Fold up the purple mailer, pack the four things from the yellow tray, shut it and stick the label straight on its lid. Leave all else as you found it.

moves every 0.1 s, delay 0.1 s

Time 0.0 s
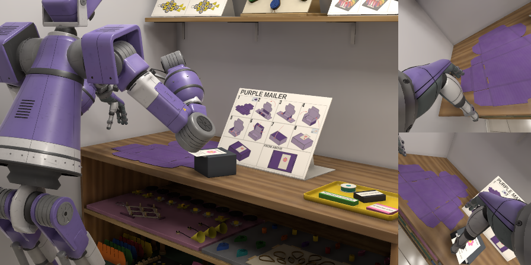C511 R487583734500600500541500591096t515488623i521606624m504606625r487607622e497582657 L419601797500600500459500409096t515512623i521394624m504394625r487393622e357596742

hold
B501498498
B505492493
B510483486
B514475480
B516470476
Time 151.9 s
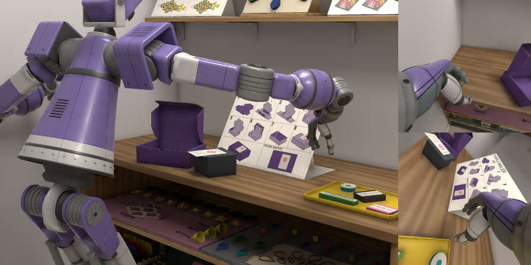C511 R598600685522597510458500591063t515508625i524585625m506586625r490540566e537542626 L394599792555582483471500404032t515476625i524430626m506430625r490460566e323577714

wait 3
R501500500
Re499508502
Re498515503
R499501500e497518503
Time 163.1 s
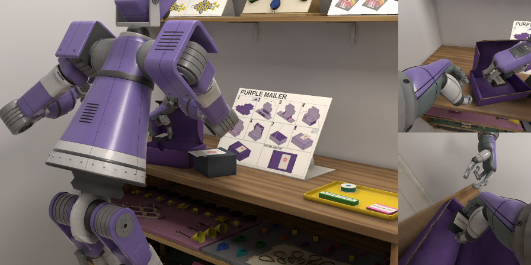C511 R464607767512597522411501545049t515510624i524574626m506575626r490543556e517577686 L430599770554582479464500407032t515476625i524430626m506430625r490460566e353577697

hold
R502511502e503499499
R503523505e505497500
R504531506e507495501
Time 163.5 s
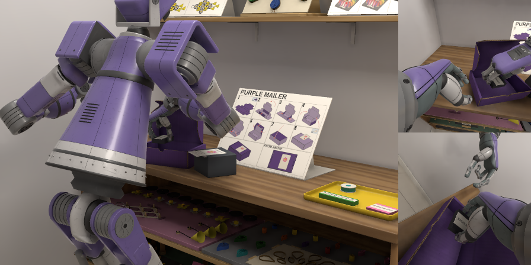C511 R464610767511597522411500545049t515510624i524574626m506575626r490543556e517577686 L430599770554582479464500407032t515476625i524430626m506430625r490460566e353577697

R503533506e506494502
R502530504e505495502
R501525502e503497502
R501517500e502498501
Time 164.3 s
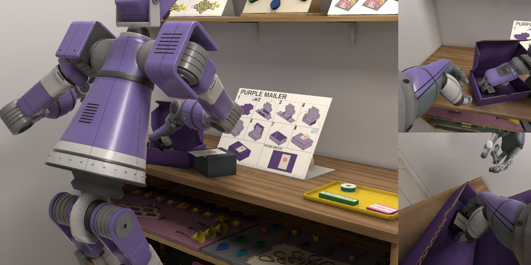C511 R465627769511597522411500545049t515510624i524574626m506575626r490543556e520574687 L430599770554582479464500407032t515476625i524430626m506430625r490460566e353577697

hold
Rt500510500i500495500m500495499
Rt499500500i500500501m501500500
Rt499499500i500501500m500501500
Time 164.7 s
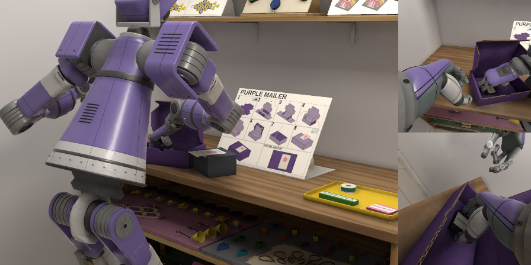C511 R465627769511597522411500545050t516509625i524574626m506575626r490543556e520574687 L430599770554582479464500407032t515476625i524430626m506430625r490460566e353577697

Rt500499500i500502500m500502500
Rt500499500i500503500m500503500
R500501500t500499500i500504500m500503500
Rt500494500i500515500m500511500r500499504
Rt500489500i500522499m500515500r500498506
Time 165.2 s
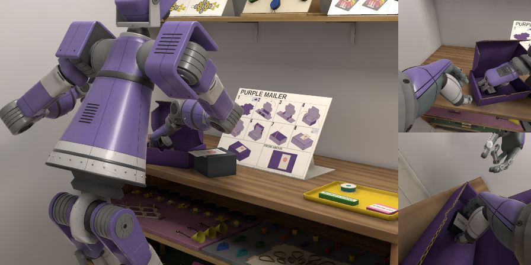C511 R465627769511597522411500545055t515506625i524576626m506578626r490543556e521574687 L430599770554582479464500407032t515476625i524430626m506430625r490460566e353577697

Rt500493500i500522498r500497507
Rt500499499i500514497r500499505
Rt500503500i500500499r500500504
Rt500503500i500493502
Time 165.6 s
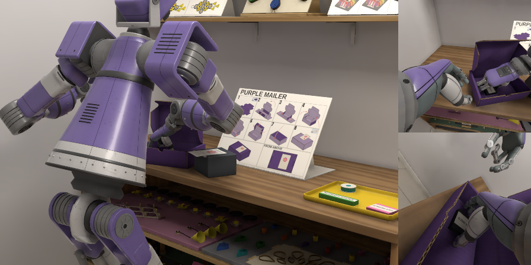C511 R465627769511597522411500545083t515498625i524600624m506592626r490540563e520574687 L430599770554582479464500407032t515476625i524430626m506430625r490460566e353577697

R500492500i500493502e504493502
R499480500i500496501e510484506
R499466497e514480506
R497457492e515482504
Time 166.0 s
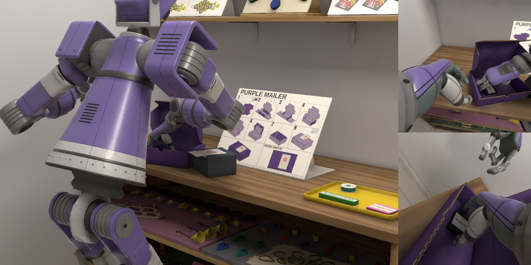C511 R465623769511597522411500545077t515501625i524593625m506593626r490540566e522571688 L430599770554582479464500407032t515476625i524430626m506430625r490460566e353577697

R506455487e521484498
R523467480e531489488
R539480476
R548489473e537501469
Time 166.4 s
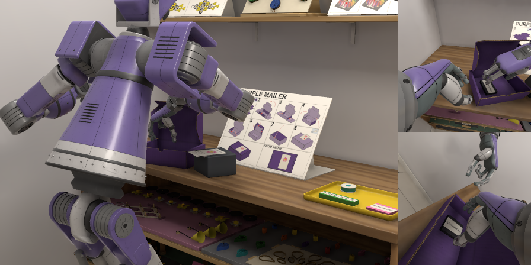C511 R468607764511597522411500545077t515501625i524593625m506593626r490540566e532565687 L429599770554582479464500407032t515476625i524430626m506430625r490460566e353577697

R550494473e534503464
R551497473
R551497473
R551497473
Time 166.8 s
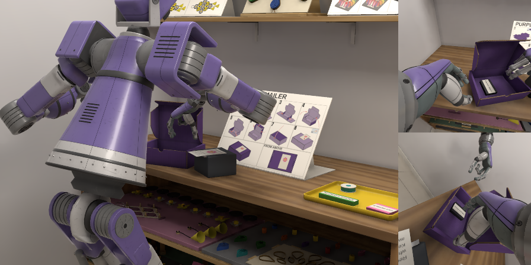C511 R489603753511597523411500545077t515501625i524593625m506593626r490540566e547565673 L430599770554582479464500407032t515476625i524430626m506430625r490460566e354577697

R550497470499503500500
R547498467499509500500
R543500464499514500500
R541501461499517500500
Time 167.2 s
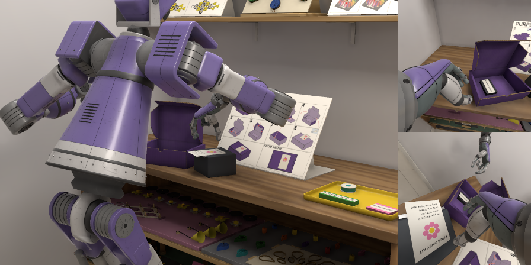C511 R509602740512597522413500550077t515501625i524593625m506593626r490540566e558563655 L430599770554582479464500407032t515476625i524430626m506430625r490460566e354577697

R539501460500518500500
R539501459500519500500e512485444
R539502459499519500500
R539502459499519500500
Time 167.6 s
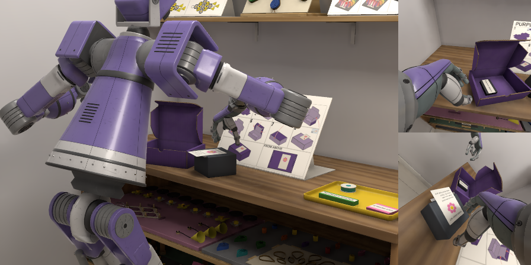C511 R526602724517597518429500571077t515501625i524593625m506593626r490540566e564559631 L430599770554582479464500407032t515476625i524430626m506430625r490460566e354577697

R539502460500519500500
R539502459500519500500
R539501460500519500500
R539501460499519500500
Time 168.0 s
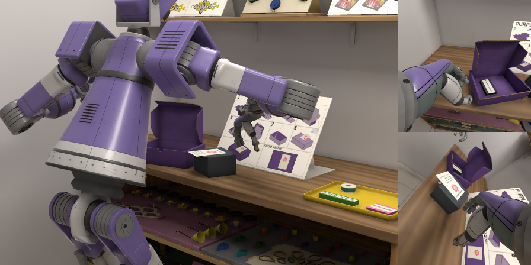C511 R543603706521597512451500587077t515501625i524593625m506593626r490540566e564550609 L430599770554582479464500407032t515476625i524430626m506430625r490460566e353577697

R538502460499519500500
R539502459500519500500
R539501460500518500500
R540501459500519500500
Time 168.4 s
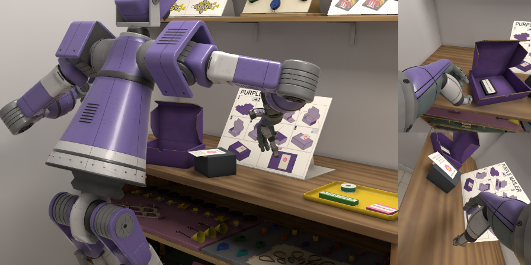C511 R559604689523597506477500597077t515501625i524593625m506593626r490540566e560536592 L430599770554582479464500407032t515476625i524430626m506430625r490460566e353577697

R540502460500519500500
R540502459499519500500
R539502460499519500500e487479485
R539501460500519500500e487484486
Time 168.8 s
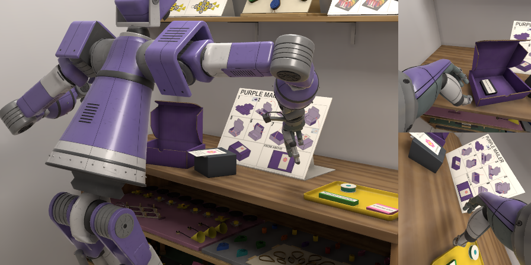C511 R576604671524597499505500600077t515501625i524593625m506593626r490540566e555522583 L430599770554582479464500407032t515476625i524430626m506430625r490460566e353577697

R540501459500519499500
R540502458499519499500
R539501460499519500500
R541501459500520500500
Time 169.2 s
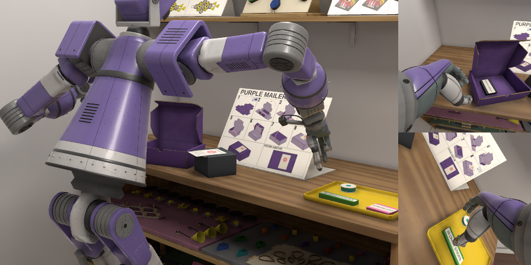C511 R593605654523597493532500595077t515501625i524593625m506593626r490540566e550516579 L430599770554582479464500407032t515476625i524430626m506430625r490460566e353577697

R541501459500520500500
R539501460500519500500
R540501459499519499500
R539502460499518499500
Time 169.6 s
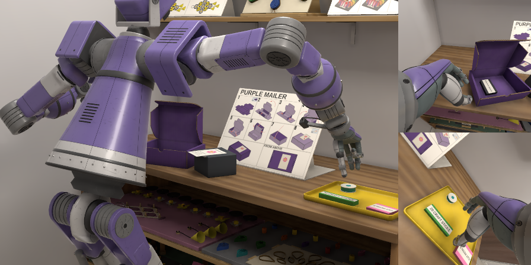C511 R610605637519597487558500582077t515501625i524593625m506593626r490540566e549513578 L430599770554582479464500407032t515476625i524430626m506430625r490460566e353577697

R537507463500517500500
R530517471500514500500
R521525480500510499500
R510526492
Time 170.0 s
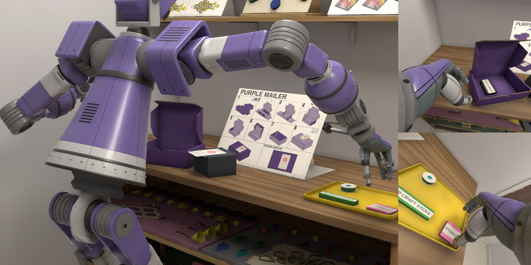C511 R624609621515597482575500566077t515501625i524593625m506593626r490540566e551517580 L430599770554582479464500407032t515476625i524430626m506430625r490460566e353577697

R503520498
R500511501499500500500
hold
hold
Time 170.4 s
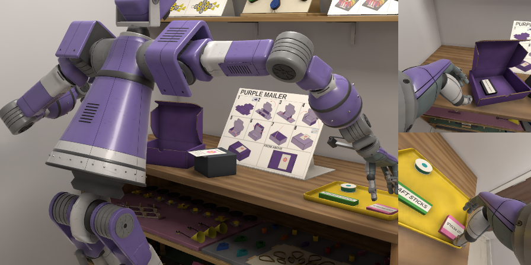C511 R627617619515597482578500563077t515501625i524593625m506593626r490540566e553522582 L430599770554582479464500407032t515476625i524430626m506430625r490460566e353577697

hold
R501507499
R502515499
R502518500
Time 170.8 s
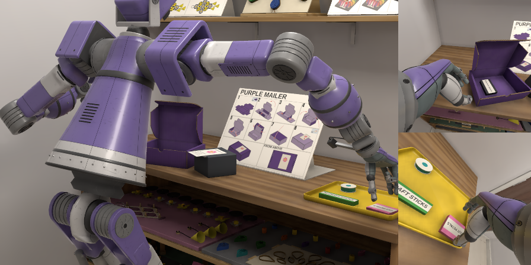C511 R627618619515597481578500563077t515501625i524593625m506593626r490540566e554523582 L430599770554582479464500407032t515476625i524430626m506430625r490460566e354577697

R502516501
R502511500
R501507500
hold
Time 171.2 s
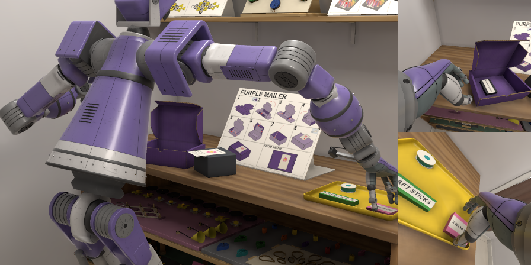C511 R628624619515597481578500563078t515500624i524593625m506593626r490540566e555527584 L430599770554582479464500407032t515476625i524430626m506430625r490460566e353577697

R501504499
hold
hold
R503501501
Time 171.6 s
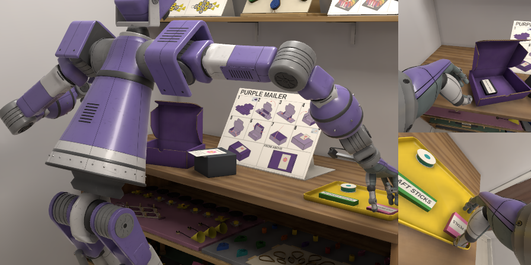C511 R627625619515597481578501562078t514500624i524593625m506593626r490540566e556528584 L430599770554582479464500407032t515476625i524430626m506430625r490460566e353577697

R505500503
R507500506t501502500
R508500508
R508500508t502504501
